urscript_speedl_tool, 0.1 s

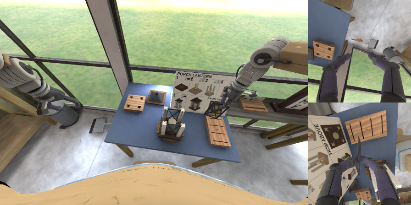R 383 477 338, 0 100 0, -41 0 -91, 0, tips 0 -9 145, 0 6 146. L -411 415 278, -5 99 16, -96 0 -29, 42, tips 0 30 146, 0 -29 147. Base. Camera 707, 0 80 60, 100 0 0

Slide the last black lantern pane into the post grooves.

speedl(in_tool([-0.080, 0.081, -0.071, -0.02, -0.02, 0.68]), a=5) # right
rq_move(255) # right
set_thumb([0.000, 0.000, 0.000]) # right
set_index([0.000, 0.000, 0.000]) # right
speedl(in_tool([0.000, 0.000, 0.000, 0.00, 0.00, 0.00]), a=5) # left
rq_move(170) # left
set_thumb([0.000, 0.000, 0.000]) # left
set_index([0.000, 0.000, 0.000]) # left
set_base([0.000, 0.000, 0.00])
